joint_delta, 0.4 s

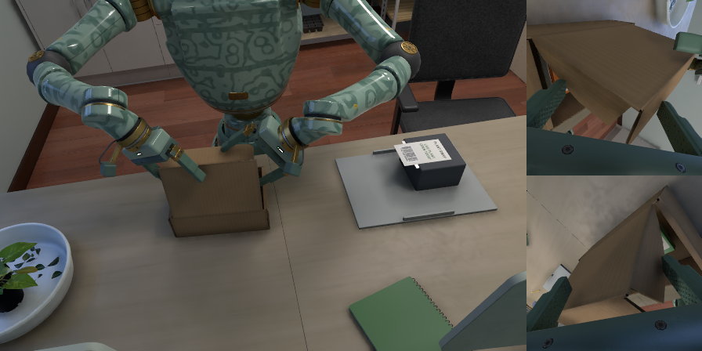R joints 88 34 -75 87 121 -86 100, 569 -88 926, 4 49 -87, -42 -78 -46, 108. L joints 76 36 -67 89 132 -74 50, 533 47 920, -9 -79 -61, -14 -60 79, 109. Torso joints 254. Base. Camera 1153 146 1510, -70 -7 -71, -1 100 -8

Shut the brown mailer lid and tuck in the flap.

R498474471487527444468499 L494481491505493427398499 B500500500
